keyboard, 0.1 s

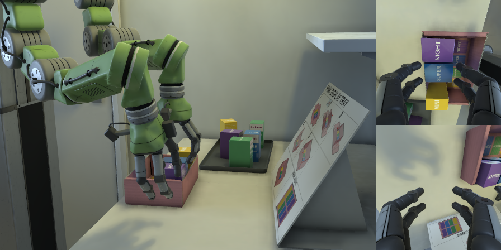R -55 298 838, 21 95 23, 21 -27 94, 56, tips 19 -36 146, 18 36 147, -18 37 147, -18 -36 146. L -42 303 1041, 0 100 0, -98 0 20, 69, tips 18 42 146, 18 -42 146, -18 -42 146, -18 42 147. Base. Camera 405, -1 21 98, 100 2 0

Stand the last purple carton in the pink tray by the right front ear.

R> x1 L> d4 r5 w6 q2
